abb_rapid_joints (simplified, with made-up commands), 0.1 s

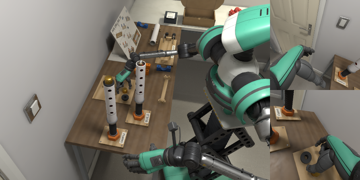R joints 13 47 -11 92 66 -60 -15, 496 -323 85, -6 15 -99, 93 38 0, 48, tips 15 4 125, 15 89 126, 7 43 74, -10 40 66, -22 39 59. L joints 4 77 5 119 78 -47 65, 498 276 343, 23 -68 -70, -94 -34 2, 96, tips 15 12 123, 21 -106 124, 4 -106 125, -13 -107 122, -28 -104 102. Torso joints 343. Base. Camera 588 718 1114, -11 -70 -70, -99 14 1
T_ROB_R: MoveAbsJ [13.1,47.3,-10.9,91.6,66.3,-59.9,-15.0], v10, fine, tool0;
T_ROB_R: g_MoveTo 47.5;
T_ROB_R: Set_thumb [15.4,3.7,124.6];
T_ROB_R: Set_index [15.2,89.2,125.5];
T_ROB_R: Set_middle [6.5,43.4,73.8];
T_ROB_R: Set_ring [-10.1,40.0,66.2];
T_ROB_R: Set_little [-21.7,38.9,59.4];
T_ROB_L: MoveAbsJ [4.4,76.9,4.9,119.1,77.7,-47.2,65.3], v10, fine, tool0;
T_ROB_L: g_MoveTo 96.0;
T_ROB_L: Set_thumb [15.1,12.0,123.1];
T_ROB_L: Set_index [21.1,-105.7,124.2];
T_ROB_L: Set_middle [4.0,-106.2,125.3];
T_ROB_L: Set_ring [-12.5,-106.9,121.6];
T_ROB_L: Set_little [-28.1,-104.4,102.2];
Set_torso [342.6];
Set_base [0.0,0.0,0.0];

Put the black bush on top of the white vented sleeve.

T_ROB_R: MoveAbsJ [12.6,46.4,-11.4,90.6,65.7,-58.9,-15.1], v40, fine, tool0;
T_ROB_R: g_MoveTo 44.8;
T_ROB_R: Set_thumb [15.4,5.7,124.6];
T_ROB_R: Set_index [15.2,87.2,125.5];
T_ROB_R: Set_middle [6.6,43.6,73.5];
T_ROB_R: Set_ring [-10.2,40.1,65.6];
T_ROB_R: Set_little [-21.4,38.8,59.5];
T_ROB_L: MoveAbsJ [4.5,76.9,4.8,119.1,77.7,-47.2,65.3], v10, fine, tool0;
Set_base [0.0,0.1,0.0];
